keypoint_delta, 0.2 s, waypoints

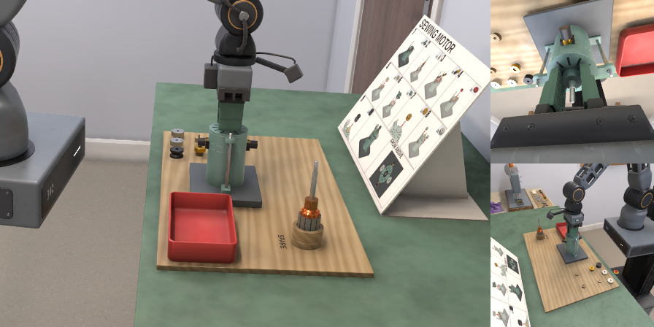R 14 471 1302, 0 100 0, 8 0 -100, 23. Base. Camera 1409, 3 39 92, 100 -8 0

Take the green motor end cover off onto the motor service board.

R500479500501500492499500508 B500500500
